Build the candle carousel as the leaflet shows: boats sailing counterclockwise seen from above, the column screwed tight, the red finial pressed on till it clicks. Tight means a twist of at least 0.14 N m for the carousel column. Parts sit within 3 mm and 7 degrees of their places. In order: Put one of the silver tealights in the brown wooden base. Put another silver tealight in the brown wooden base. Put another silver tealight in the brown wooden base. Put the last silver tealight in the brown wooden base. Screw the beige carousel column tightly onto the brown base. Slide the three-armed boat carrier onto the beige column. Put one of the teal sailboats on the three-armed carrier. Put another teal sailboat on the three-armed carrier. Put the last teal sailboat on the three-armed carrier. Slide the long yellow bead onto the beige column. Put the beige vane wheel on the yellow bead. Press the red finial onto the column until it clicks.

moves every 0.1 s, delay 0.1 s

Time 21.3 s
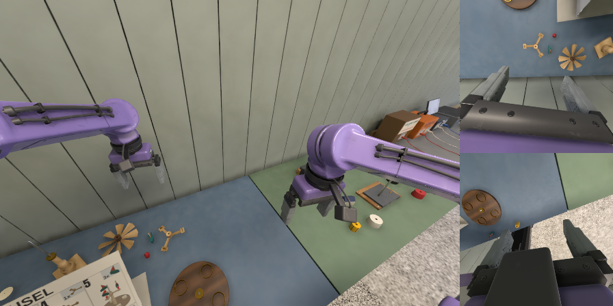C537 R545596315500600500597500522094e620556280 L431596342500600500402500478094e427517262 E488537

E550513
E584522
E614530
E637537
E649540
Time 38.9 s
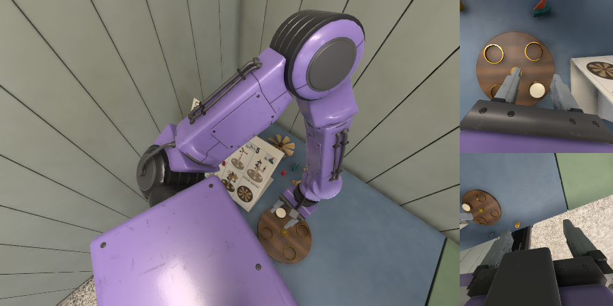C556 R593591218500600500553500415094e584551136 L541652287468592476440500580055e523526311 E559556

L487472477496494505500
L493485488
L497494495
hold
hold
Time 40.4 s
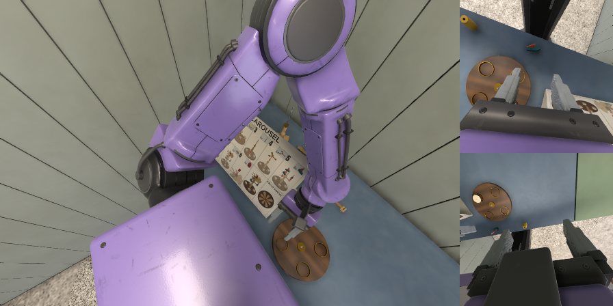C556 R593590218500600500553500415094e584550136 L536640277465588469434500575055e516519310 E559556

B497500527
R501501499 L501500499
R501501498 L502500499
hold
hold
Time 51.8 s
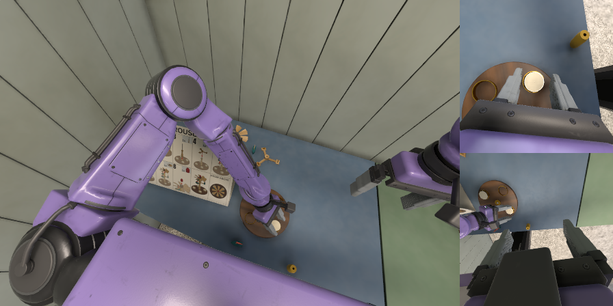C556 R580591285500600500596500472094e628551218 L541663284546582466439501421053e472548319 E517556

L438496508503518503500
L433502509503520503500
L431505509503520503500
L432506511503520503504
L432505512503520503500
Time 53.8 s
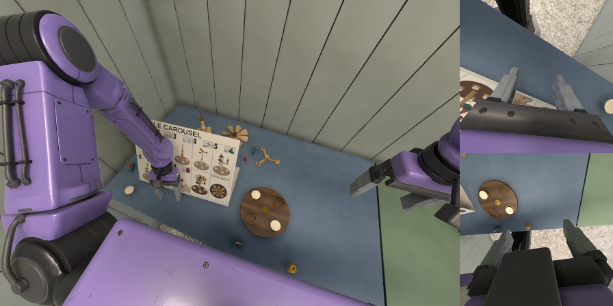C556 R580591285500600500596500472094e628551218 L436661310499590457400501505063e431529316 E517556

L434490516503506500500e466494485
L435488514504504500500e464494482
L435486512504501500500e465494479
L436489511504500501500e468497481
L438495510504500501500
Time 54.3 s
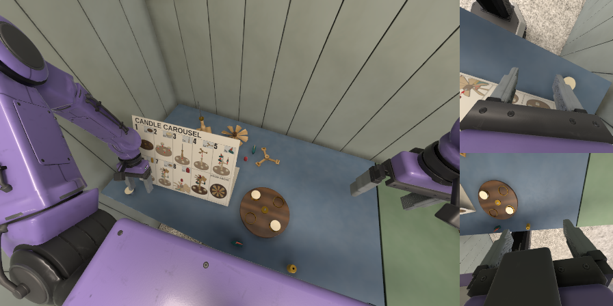C556 R580591285500600500596500472094e628551218 L408657316496593462401501512063e415527309 E517556

L450506509503500501500
L468518506
L485521502501500501500
L495515501
hold
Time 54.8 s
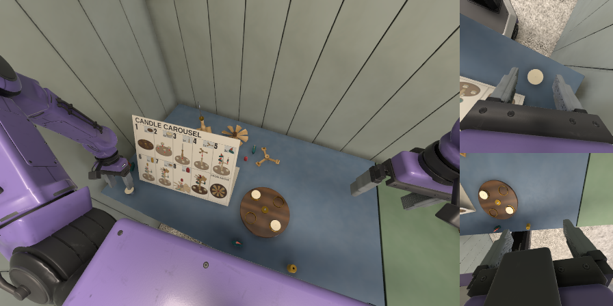C556 R580590285500600500596500472094e629551218 L389660319496594466401501512063e405531307 E517556

hold
hold
hold
L500512500
L500523499
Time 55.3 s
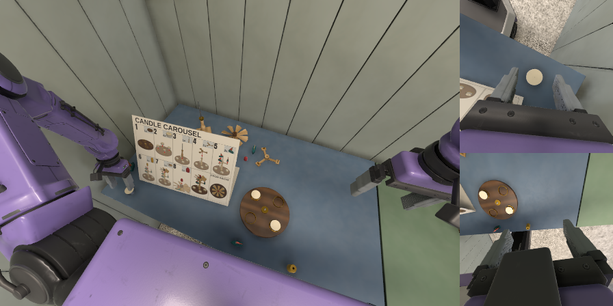C556 R580591285500600500596500472094e628551218 L389661320496594466401500512063e405532308 E517556

L500530499
L500529500
L500520500
hold
hold
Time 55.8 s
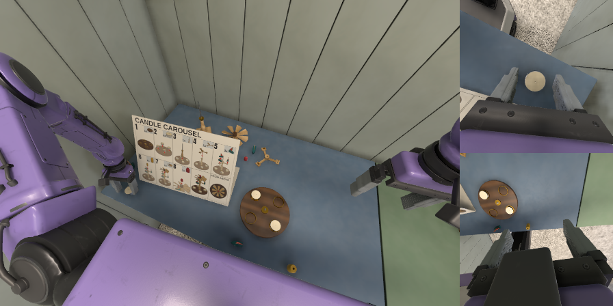C556 R580591285500600500596500472094e628551218 L389672319496594466401500512063e404541312 E517556

L500500500500500500469
hold
hold
L500500500
hold
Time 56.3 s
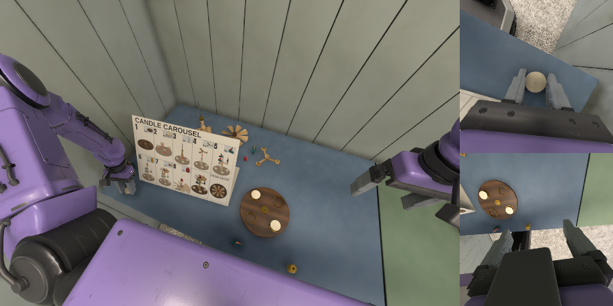C556 R580591285500600500596500472094e628551218 L389672319496594466401500512037e403542313 E517556

hold
L501488500
L505476500500499500500
L521468500501496500500
L539468498500493500500
L555476496500489500500
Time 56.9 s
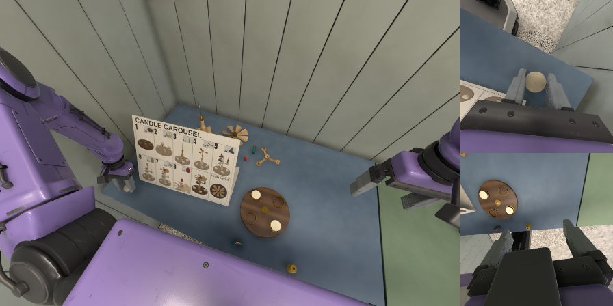C556 R580591285500600500596500472094e629551218 L393665319496594467400500510037e406536310 E517556

L563484495499486499500
L566492492499483499500e523487502
L566496489499482499500
L566500486500481499500
L566501485500480499500
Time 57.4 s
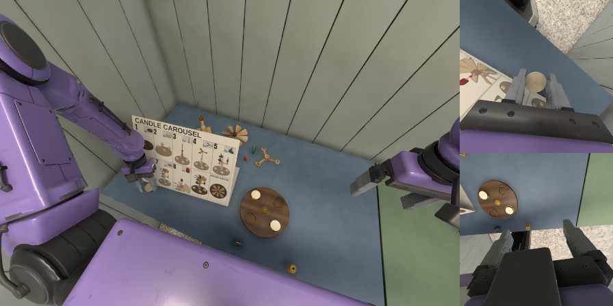C556 R580591285500600500596500472094e628551218 L420659316504594466401499487037e418527310 E517556

L564502485500480499500
L559503487500481499500
L552503488500483499500
L547503488500484499500
L551503487500483499500
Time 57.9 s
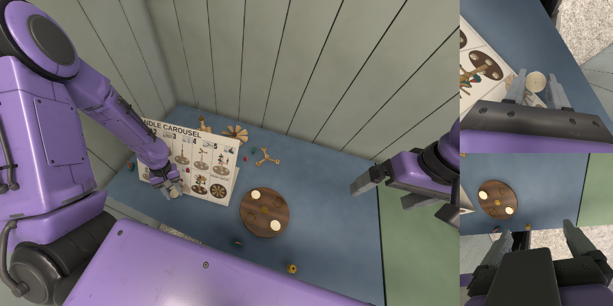C556 R580591285500600500596500472094e628551218 L445660311513594469408500460037e428526313 E517556

L558503486500480499500
L564503485500478499500
L566501484500477499500
L566500483500476499500
L566498483500475499500
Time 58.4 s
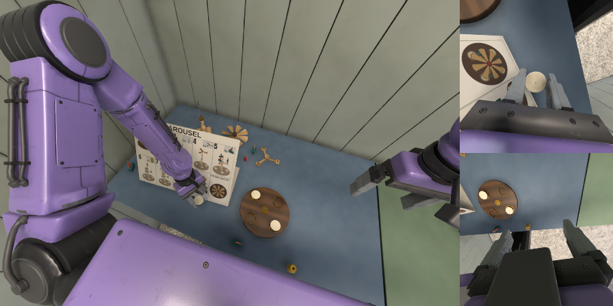C556 R580591285500600500596500472094e628551218 L471661304522594475425500434037e439527316 E517556

L566497483500473499500
L566495483500472499500
L566493482500471499500
L565492482500471498500
L563493482500471498500
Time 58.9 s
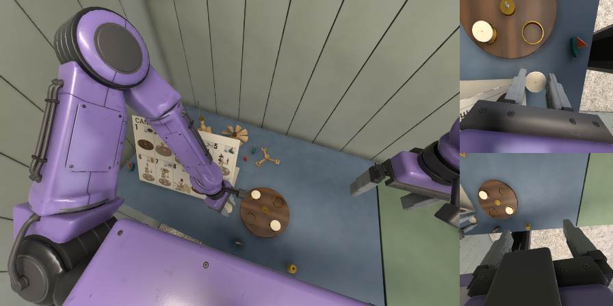C556 R580591285500600500596500472094e628551218 L500659297530594486457500410037e453529316 E517556

L559497484500473499500e534512496
L543508489500480499500e528520502
L526517493500488499500
L512516497
hold
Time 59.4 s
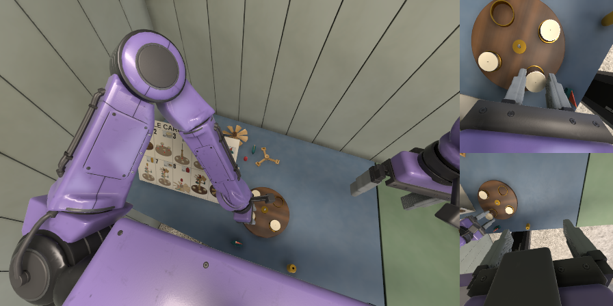C556 R580591285500600500596500472094e628551218 L519662292533594496487500401037e466535316 E517556

L501502500500499499500
hold
hold
L500506501
L500512502
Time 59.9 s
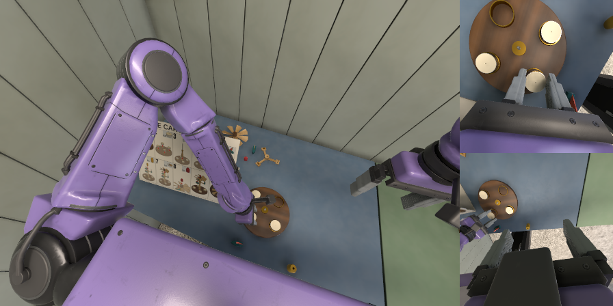C556 R580591285500600500596500472094e628551218 L520663292534594496488500401037e466539318 E517556

L500515503
L500513502
L500509501
hold
hold
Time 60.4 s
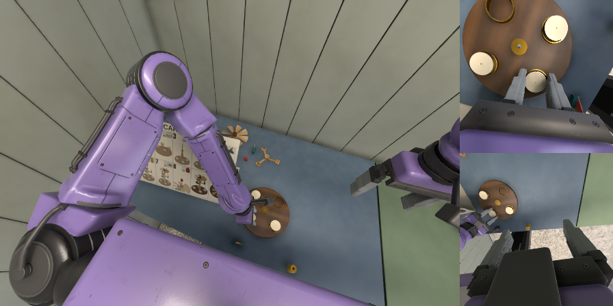C556 R580591285500600500596500472094e628551218 L520668292534594496488500401037e467544320 E517556

hold
L500500500500500500513
hold
hold
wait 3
L499488500
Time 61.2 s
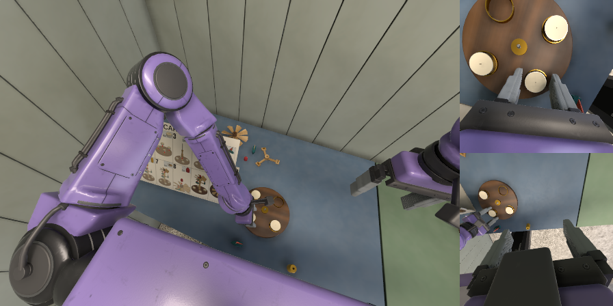C556 R580591285500600500596500472094e628551218 L520668292534594496488500401050e467545320 E517556

L496475502500502501500
L485464508501510502500
L471461515501519503503
L458464523501527504500
L451468528501531505500
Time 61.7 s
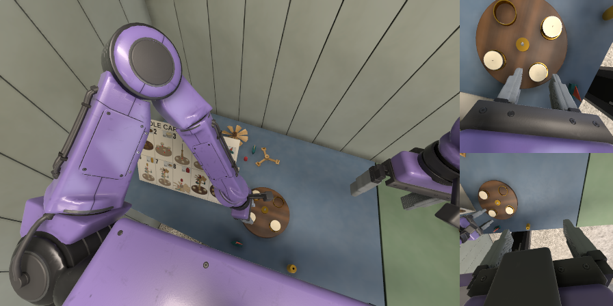C556 R580591285500600500596500472094e628551218 L515658295532595494478501402052e465530313 E517556

L447472530502532506500
L445473531503532506500
L444475531503527505500
L443476530502520505503
L442479529502511504500
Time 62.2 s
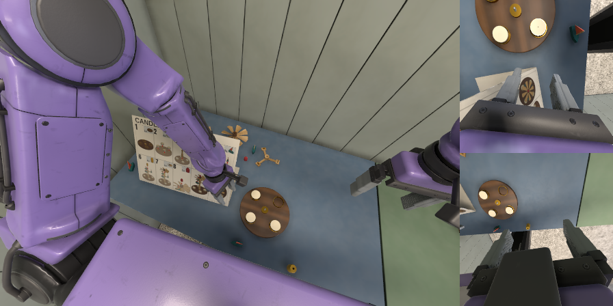C556 R580591285500600500596500472094e628551218 L493645307520597485437502422053e460513296 E517556

L440481529501503503500
L440483528501495502500
L439485528500489502500
L439487527500482501500
L439489526500477501500
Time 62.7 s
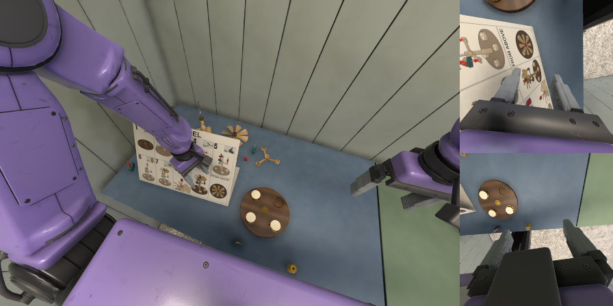C556 R580591285500600500596500472094e628551218 L467636320517598486434501424056e447507292 E517556

L440491524499472500500
L441492523499469500500
L444493522499468499500
L449495520500468499500
L455496517500470499500
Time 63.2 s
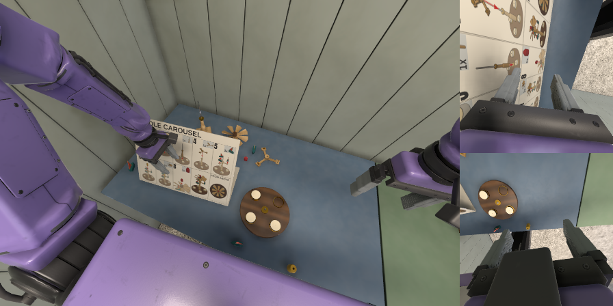C556 R580591285500600500596500472094e628551218 L442632330523597493470501405056e435506291 E517556

L460497515500473499500
L460497515500472499500
L458498516500470499500
L455498517500467498500
L453499518500467498500
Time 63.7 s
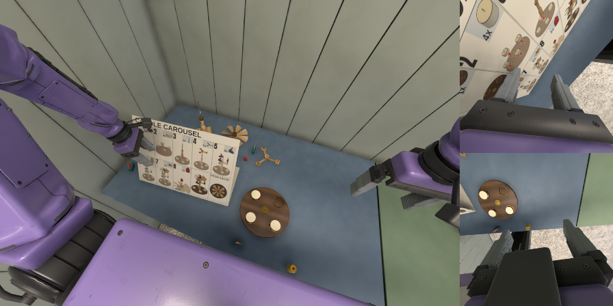C556 R580591285500600500596500472094e628551218 L423630337526596504514501401056e428508291 E517556

L451500518501466498500
L451502518502466498500
L451504518502466498500
L451506517503466497500
L451513517504467497500
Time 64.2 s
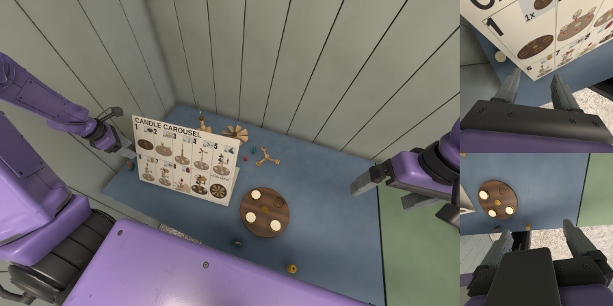C556 R580591285500600500596500472094e628551218 L402630345524595519562500421056e420511294 E517556

L453521516505469497500
L463536514506476496500
L476547513507485496500
L492548520507492497500
L504539529506496498500
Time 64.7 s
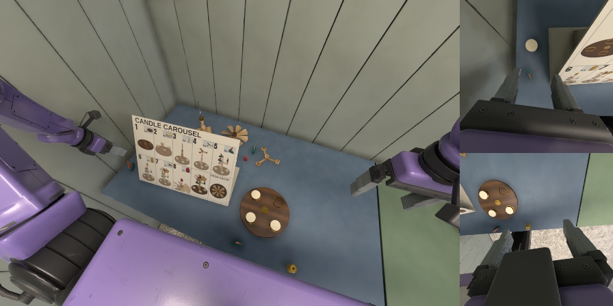C556 R580591285500600500596500472094e628551218 L384642352519592534588499453056e404522297 E517556

L513527536
L517518539
L518515538
L517516534
L515517528
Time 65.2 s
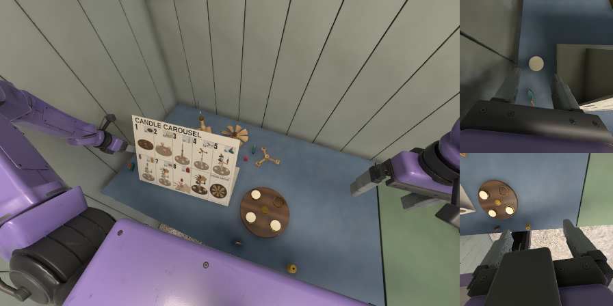C556 R580591285500600500596500472094e628551218 L387654366520590539590500456056e398535304 E517556

L513517523
L509511514
L505505507
hold
hold
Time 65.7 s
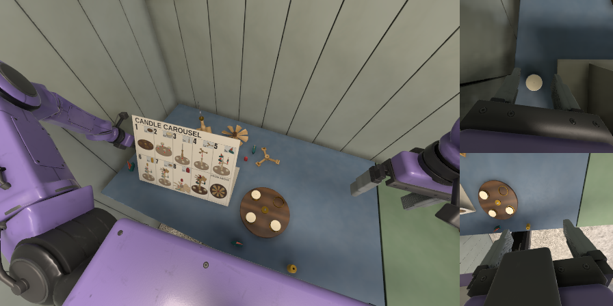C556 R580591285500600500596500472094e628551218 L392661375520590539590500456056e401541310 E517556

hold
L499506498
L498513495
L497521495
L498525496
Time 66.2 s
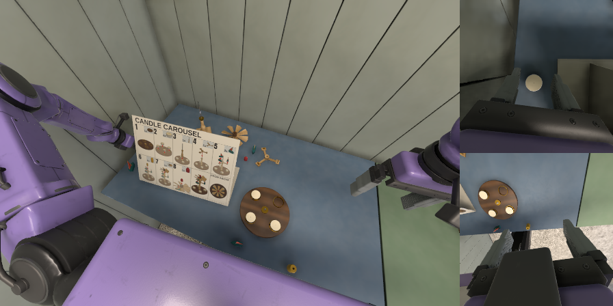C556 R580591285500600500596500472094e628551218 L392662374520590540590500456056e399543310 E517556

L499524498
L500520499
L500512500
hold
hold
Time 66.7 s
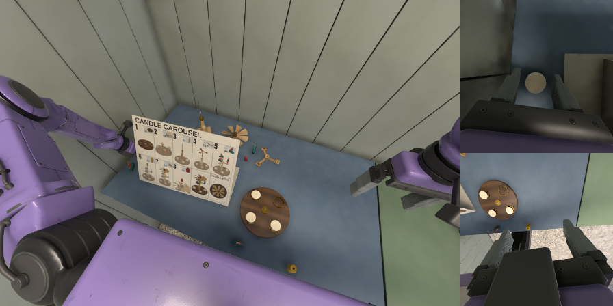C556 R580591285500600500596500472094e628551218 L392672373520590539590500456056e396550311 E517556

L500500500500500500476
hold
L500500500
hold
hold
hold
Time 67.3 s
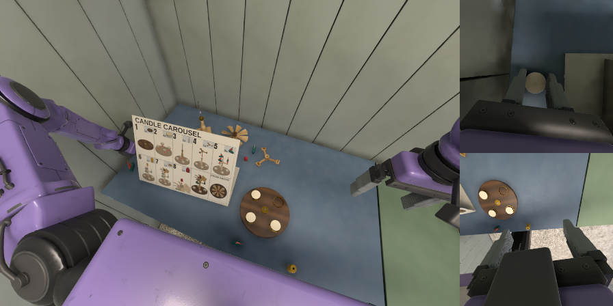C556 R580591285500600500596500472094e628551218 L392672373520590540590500456037e396551311 E517556

L499488500
L499475500
L498461497
L495457491
L488461475
L482469459
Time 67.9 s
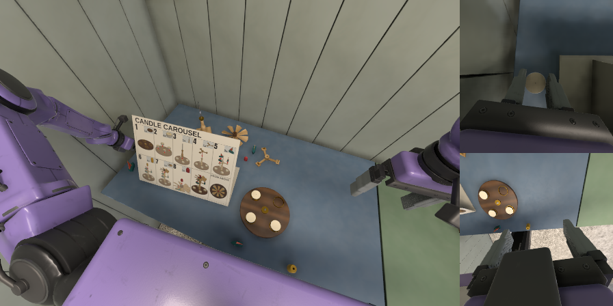C556 R580591285500600500596500472094e628551218 L391661372519590540590500456037e398541308 E517556

L477477445
L479481441500503500500e491473465
L495480444499512500500e505472477
L515478452499521500500e522472492
L534477466499529500500e532474503
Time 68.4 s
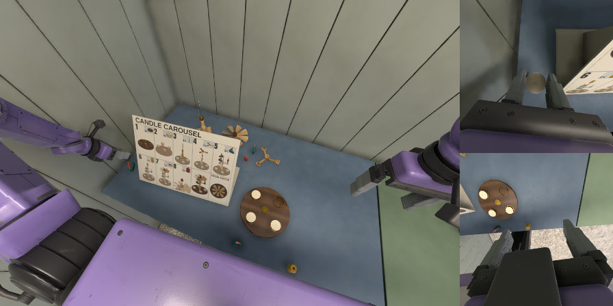C556 R580590285500600500596500472094e629551218 L383649351521589539588501452037e396528295 E517556

L545479478499533500500e532479505
L551481486499535500500e529482504
L552482488499536499500e527484502
L552482489500536499500e527485501
L552482488500536499500
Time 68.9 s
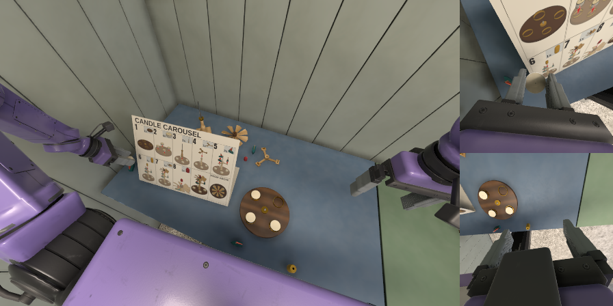C556 R580591285500600500596500472094e628551218 L401640341536590525556501417037e408518295 E517556

L553482488500536500500
L553482487499536500500
L553485486499536500500
L553488483499536499500
L554492480500535499500
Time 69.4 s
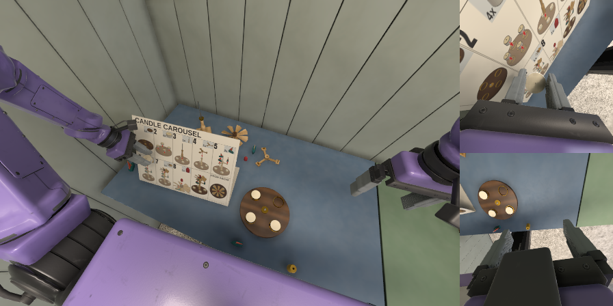C556 R580591285500600500596500472094e628551218 L424632336543590503506501400037e420511294 E517556

L556496477500535499500
L557503473500534500500
L557510468499532500500
L553519464499527500500
L548526463500521499500
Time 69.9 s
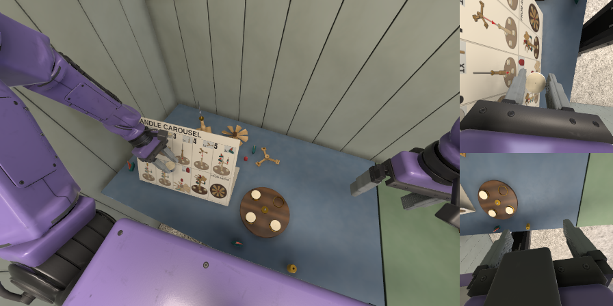C556 R580591285500600500596500472094e628551218 L448632326539590481455500410037e432509295 E517556

L539529466500515499500
L531529469500510499500
L529530470
L533533470
L541533471500496500500
